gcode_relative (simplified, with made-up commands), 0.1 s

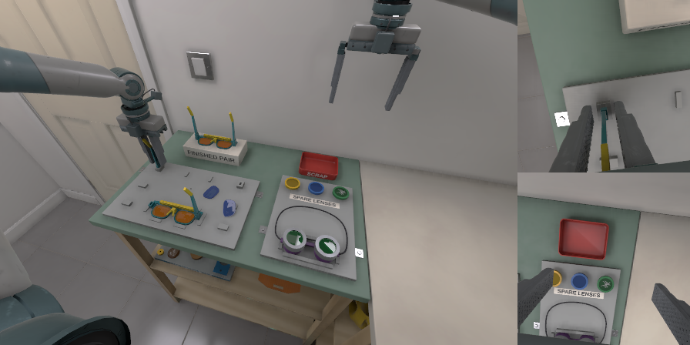R 722 -65 266, 0 0 -100, 0 -100 0, 128. L 572 525 38, 0 0 -100, 3 -100 0, 28. Base. Camera 135 27 519, 69 21 -69, 30 -96 0

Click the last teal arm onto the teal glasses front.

T2 G91 G1 X0.0 Y0.0 Z0.0 A0.0 B0.0 C0.0 S0.0
